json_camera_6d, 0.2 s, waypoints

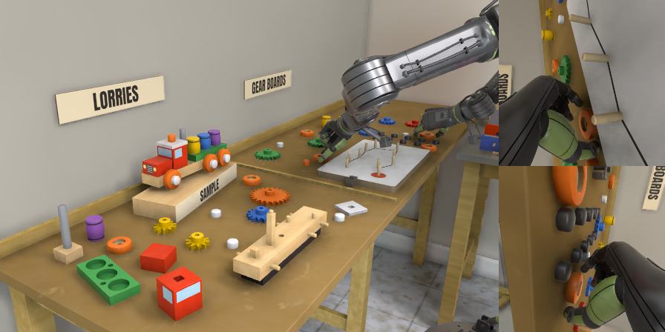R 608 -110 1591, 8 32 94, -99 -5 10, 38, tips 15 11 125, 15 84 125, 6 44 74, -10 40 66, -21 39 60. L 215 -30 1362, -59 68 43, -29 32 -90, 38, tips 15 -10 124, 15 -83 125, 6 -43 74, -10 -40 66, -21 -39 60. Base. Camera 1244, 1 -94 -34
{"right": {"position": [0.608, -0.110, 1.591], "rotation": [-0.076, 0.946, -0.315, -0.994, -0.047, 0.097], "gripper": 0.038, "thumb": [0.015, 0.011, 0.125], "index": [0.015, 0.084, 0.125], "middle": [0.006, 0.044, 0.074], "ring": [-0.010, 0.040, 0.066], "little": [-0.021, 0.039, 0.060]}, "left": {"position": [0.215, -0.030, 1.362], "rotation": [0.753, 0.658, -0.006, -0.287, 0.320, -0.903], "gripper": 0.038, "thumb": [0.015, -0.010, 0.124], "index": [0.015, -0.083, 0.125], "middle": [0.006, -0.043, 0.074], "ring": [-0.010, -0.040, 0.066], "little": [-0.021, -0.039, 0.060]}, "base": [0.000, 0.000, 0.000]}

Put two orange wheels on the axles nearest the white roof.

{"right": {"position": [0.609, -0.110, 1.591], "rotation": [-0.076, 0.946, -0.315, -0.994, -0.047, 0.097], "gripper": 0.038, "thumb": [0.015, 0.010, 0.125], "index": [0.015, 0.084, 0.125], "middle": [0.006, 0.044, 0.074], "ring": [-0.010, 0.041, 0.066], "little": [-0.021, 0.039, 0.060]}, "left": {"position": [0.214, -0.032, 1.362], "rotation": [0.752, 0.659, -0.006, -0.287, 0.320, -0.903], "gripper": 0.038, "thumb": [0.014, -0.010, 0.124], "index": [0.015, -0.083, 0.125], "middle": [0.006, -0.043, 0.074], "ring": [-0.010, -0.040, 0.066], "little": [-0.021, -0.039, 0.059]}, "base": [0.000, 0.000, 0.000]}
